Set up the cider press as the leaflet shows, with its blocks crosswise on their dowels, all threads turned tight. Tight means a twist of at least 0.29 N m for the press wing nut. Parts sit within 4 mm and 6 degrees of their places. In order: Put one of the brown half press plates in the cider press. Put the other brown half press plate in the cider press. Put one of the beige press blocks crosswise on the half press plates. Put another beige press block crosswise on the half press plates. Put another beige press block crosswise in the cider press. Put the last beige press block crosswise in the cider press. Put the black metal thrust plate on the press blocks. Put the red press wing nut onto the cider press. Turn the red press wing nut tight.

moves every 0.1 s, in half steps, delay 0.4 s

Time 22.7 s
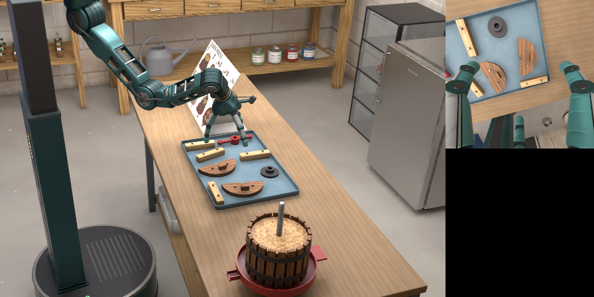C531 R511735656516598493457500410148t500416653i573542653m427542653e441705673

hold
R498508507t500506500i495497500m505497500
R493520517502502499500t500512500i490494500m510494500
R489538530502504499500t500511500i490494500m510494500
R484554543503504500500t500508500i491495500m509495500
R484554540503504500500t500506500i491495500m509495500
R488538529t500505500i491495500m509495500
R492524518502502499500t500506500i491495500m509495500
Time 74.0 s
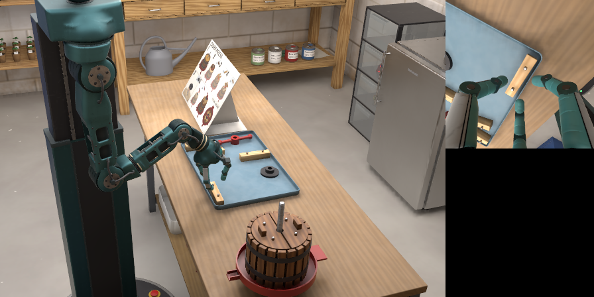C531 R497767634518598509406520473050t500467653i529517653m471517653e416733591

R500500500
hold
hold
R502522499502498499500
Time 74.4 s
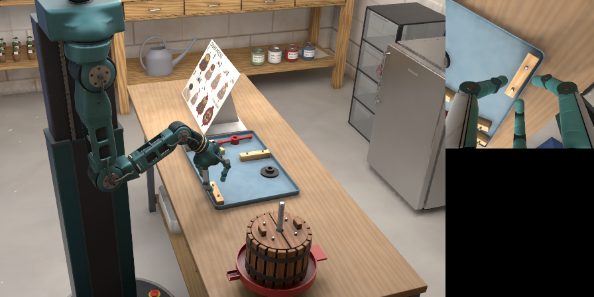C531 R497768635518598510406520473050t500467653i529517653m471517653e416733591

R503542500
R500546500
R500538500
R500530500
R500524500
R500526503
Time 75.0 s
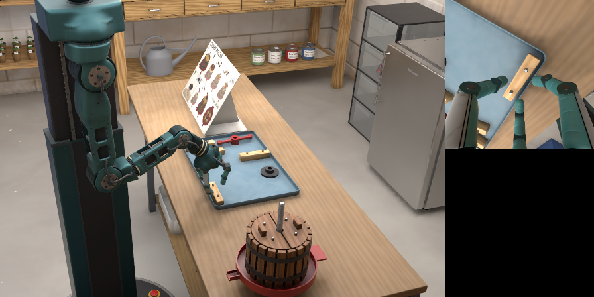C531 R497773635518598510406521472050t500467653i529517653m471517653e415733590

R500526503i502501502
Ri502501503
hold
Ri502501504
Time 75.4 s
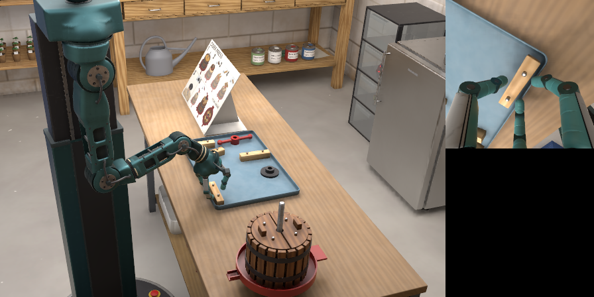C531 R497777634519598510406522472049t500467653i528516651m471517652e414733590

Ri503502504
Rt500503500i502501503m501499501
Rt500505500i496498502m506496501
Rt500505500i493496502m509495501
Rt500505500
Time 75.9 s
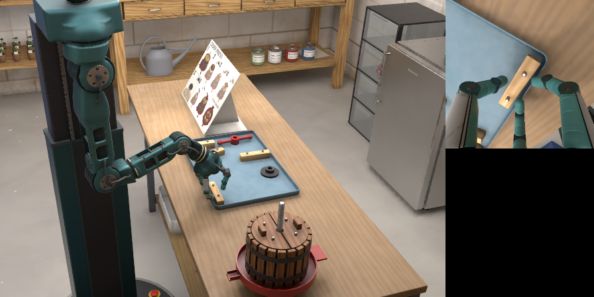C531 R497777634519598510406521472049t500467653i528516651m471517652e414733590

Rt500505500i499499502m504497500
R506526498t500504500i498499502m505497500
Ri500500502
Rm504498500
hold
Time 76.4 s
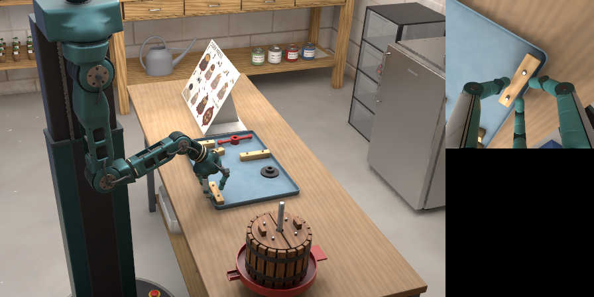C531 R496777635518598511406521472038t500473652i522513651m475515652e414733590

hold
hold
Ri503502502m499500501
Rt500505499i498499500m505497499
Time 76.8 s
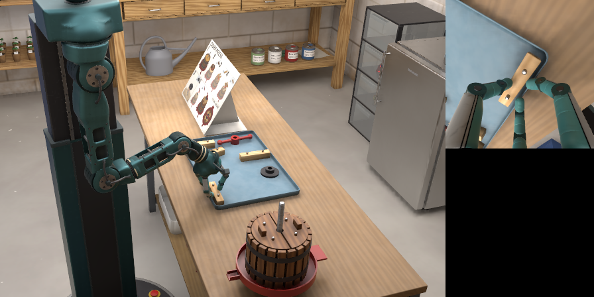C531 R496777635518598512406521472033t500476652i518511651m475514652e414733590

Rt500509497i493496498m510494497
Rt500511496i490494496m514492496
Rt500509496
Rt500508497i491495496m507496497
Rt500507497i493496497m505497498
Rt500507498m504498499
Ri494497498m503498499
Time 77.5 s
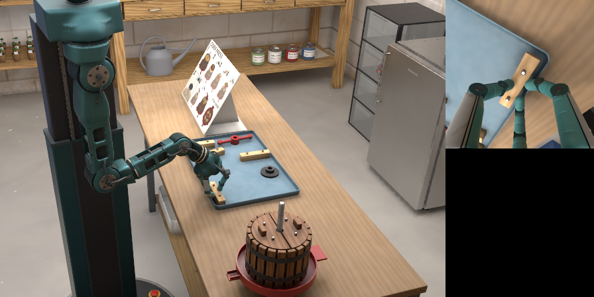C531 R497778635519597512407522472024t500480651i517510650m481511650e414733589

R499516496
R499502496
R499482496
R500450497t500506498i497498498m501500499
R503420497500502500500t500504498i499500499m498501500
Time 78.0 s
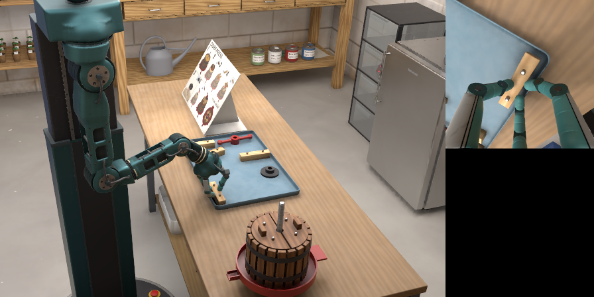C531 R497778635520597512407523472023t500479651i516509650m482510650e414733589

R509412479502512499500t500503499i501501500m496502501
R519414457503522497500t500501499i502501501m495503502
R528430441506530495500i502501501
R533448431506534492500t500496501i504503502m500500502
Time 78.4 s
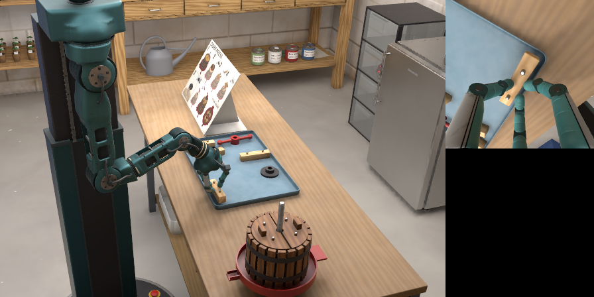C531 R497771634519598511406521472022t500479652i515509650m484510649e414733590

R530460431506534489500
R517474456503522492500
hold
hold
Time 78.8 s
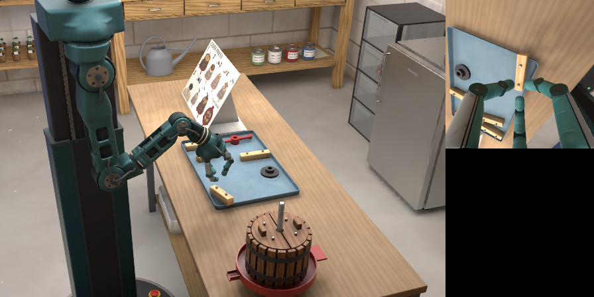C531 R502754625524597511404525489026t500480651i517510651m479512651e418733591

R500502503504512502500t500498500i502501500m498501500
R500502503507526505500t500492500i507504500m493504500
R500504506509540508500t500490500i509505500m491505500
R501506507514552507500
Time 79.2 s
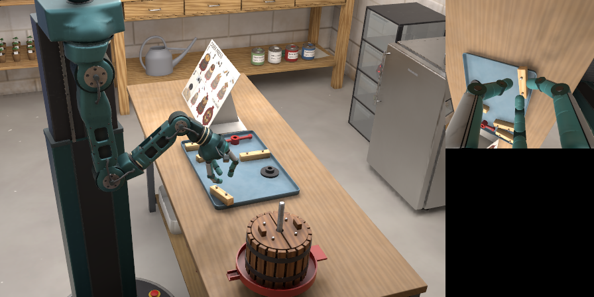C531 R505750617529595510404529502029t500477652i520511652m480511652e418733591

R501508510518568506500
R499508511524582503500
R498508513528586499500
R498510513532586494500
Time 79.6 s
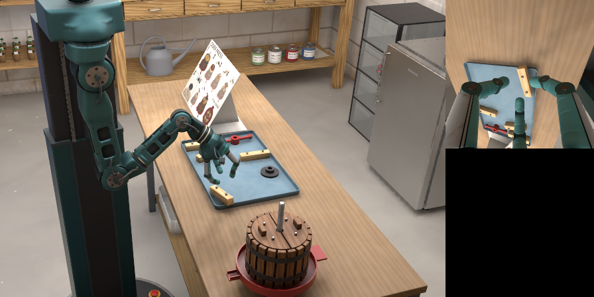C531 R505750618528596509406525525045t500468652i526515652m473515652e420733592

R499510514534584494500
R499508511539582493500
R498508510547574481500
R497510508551564467500
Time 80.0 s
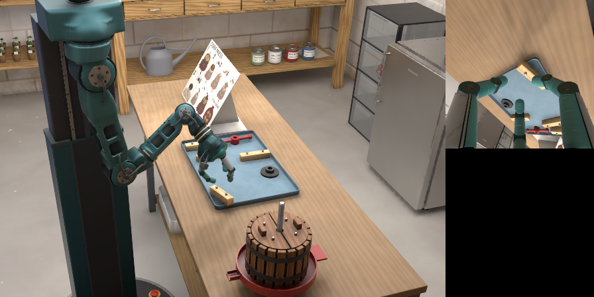C531 R504752620533594509437514576050t500467652i529517652m471517652e425732597

R495512507558556460500
R495510507564554463500
R497508508566556482500
R499508511568556499500
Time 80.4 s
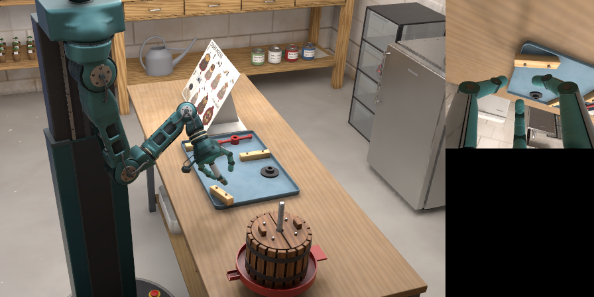C531 R505754623550585514489490599050t500467652i529517652m471517652e427732598

R502510511569556512500
R502510511570556519500
R501506510568556520500
R499506511569558522500
